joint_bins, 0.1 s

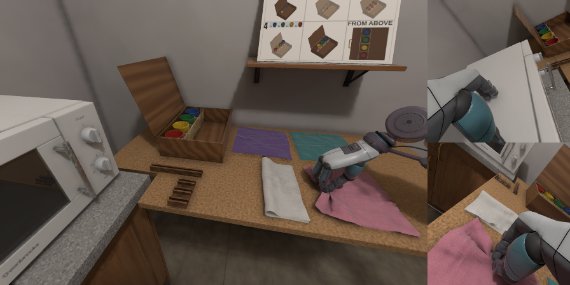R joints 5 84 30 114 113 -67 -51, 558 -454 920, 4 -1 -100, 39 92 1, 0, tips 22 49 152, 29 65 154, 6 65 153. L joints 43 89 33 128 94 -96 38, 495 428 1213, 0 0 -100, -100 0 0, 119, tips 21 14 152, 30 -130 154, 6 -130 154. Torso joints 353. Base. Head -12 31. Camera 247 -18 1325, 84 -17 -52, -20 -98 0

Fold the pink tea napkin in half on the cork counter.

128 128 129 128 128 127 128 1 128 129 128 128 128 128 128 128 128 128 128 128 128 128 128 128 255 128 128 128 128 128 128 128 128 128 128 128 128 128 128 128
